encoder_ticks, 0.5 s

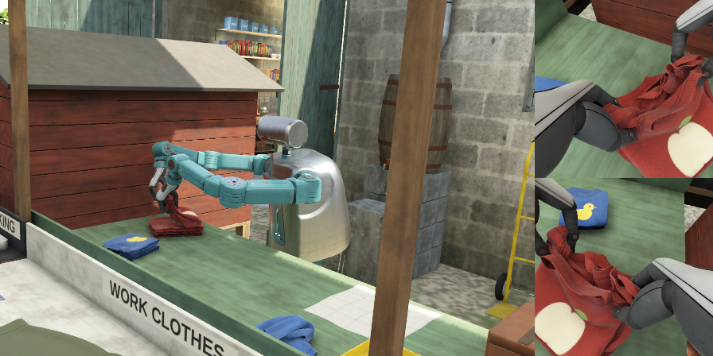R joints 100 34 -68 70 94 -90 32, 602 -169 123, -53 25 -81, 84 27 -47, 2, tips 15 40 123, 20 58 125, 4 56 124. L joints 103 11 -74 70 85 -83 64, 589 -32 123, -47 -36 -81, -88 9 47, 6, tips 15 -37 124, 21 -58 126, 4 -58 124. Torso joints 167. Base. Camera 842 2123 718, -28 -94 -20, -96 27 6
3189,2433,1276,2847,3115,1021,2407,2,15,40,123,20,58,125,4,56,124,3223,2177,1210,2840,3019,1108,2782,6,15,-37,124,21,-58,126,4,-58,124,167,0,0,2048

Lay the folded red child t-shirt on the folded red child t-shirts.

3175,2363,1261,2707,3108,1014,2341,0,18,61,113,20,40,118,4,49,121,3194,2137,1211,2715,3034,1111,2699,0,16,-49,120,20,-49,122,4,-55,123,167,0,0,2048
